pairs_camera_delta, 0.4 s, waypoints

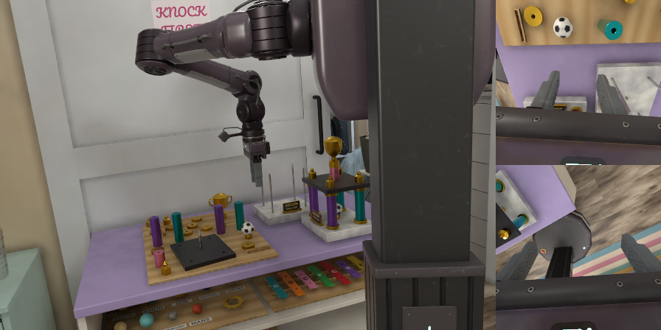R 503 -151 1087, 9 97 20, 99 -7 -14, 110. L 27 46 1165, 9 97 21, -18 -19 96, 48. Base. Camera 459, -9 -97 -21

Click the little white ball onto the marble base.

R: position x=+0 y=+0 z=+0 | L: position x=-32 y=+75 z=-26 rotation rx=+0.0 ry=+0.3 rz=+0.1 | base forward=+0 left=+0 turn_left=+0.0
